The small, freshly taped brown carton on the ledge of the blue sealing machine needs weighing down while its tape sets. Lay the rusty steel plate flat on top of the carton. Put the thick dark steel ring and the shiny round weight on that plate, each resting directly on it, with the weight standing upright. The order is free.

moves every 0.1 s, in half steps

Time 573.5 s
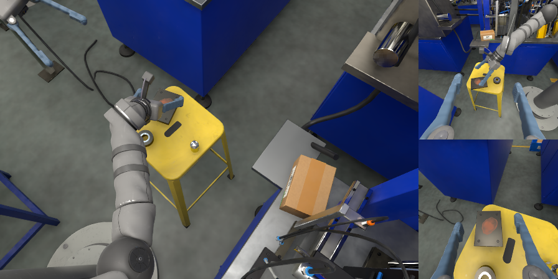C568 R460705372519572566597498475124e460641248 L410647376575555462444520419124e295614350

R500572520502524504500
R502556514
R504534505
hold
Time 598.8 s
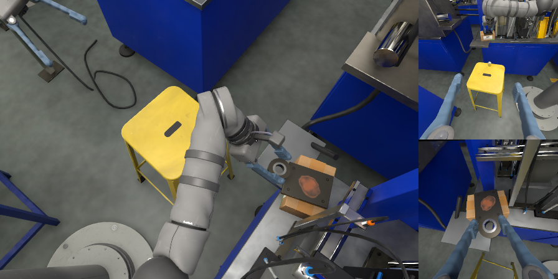C568 R548674301565572475464500407050e479634239 L410647376575555462444520419124e295614350

R626506464
R617512462
R590520465
R561524471
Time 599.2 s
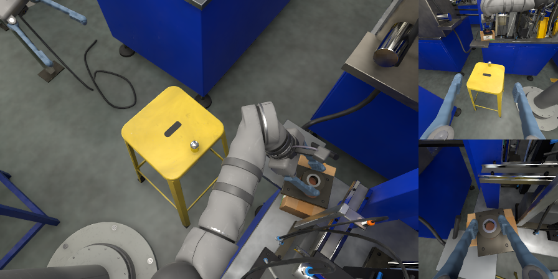C568 R568677295565572475464500407050e487625237 L410647376575555462444520419124e295614350

R533524479
R515520486
R506514492
hold
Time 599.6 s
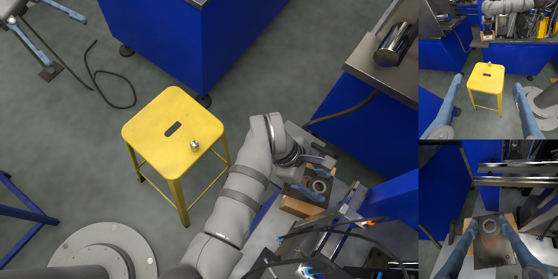C568 R571680292565572476465500406050e488625235 L410647376575555462444520419124e295614350

hold
hold
R499502502
R499504502500500500525
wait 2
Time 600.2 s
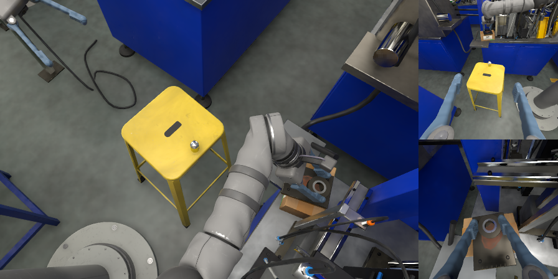C568 R571680292565572476465500406050e488625235 L410646376575555462444520419124e295614350

hold
hold
hold
hold
hold
